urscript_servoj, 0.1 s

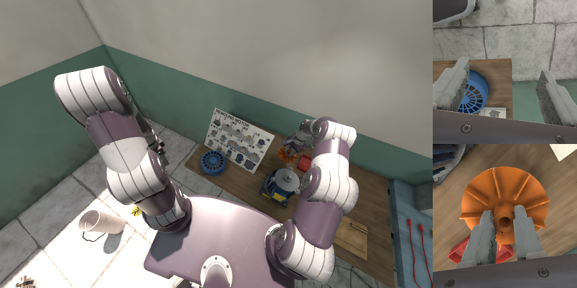R joints 10 57 15 63 0 45 37, 562 -274 182, -1 0 -100, 73 68 -1, 24. L joints 43 10 20 126 1 24 -72, 270 378 298, 1 0 -100, 47 88 0, 80. Torso joints 853. Base. Camera 13 20 918, 55 16 -82, 27 -96 0
servoj([0.1692, 0.9993, 0.2684, 1.0998, 0.0001, 0.7836, 0.6491]) # right
rq_move(189) # right
servoj([0.7443, 0.1676, 0.3495, 2.1945, 0.0172, 0.4229, -1.2510]) # left
rq_move(38) # left
set_torso([0.853])
set_base([0.000, 0.000, 0.0000])

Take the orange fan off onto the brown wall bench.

servoj([0.1691, 1.1389, 0.2783, 1.0130, 0.0011, 0.7065, 0.6487]) # right
rq_move(215) # right
servoj([0.7444, 0.1679, 0.3493, 2.1943, 0.0161, 0.4238, -1.2501]) # left
set_base([0.000, 0.000, -0.0002])
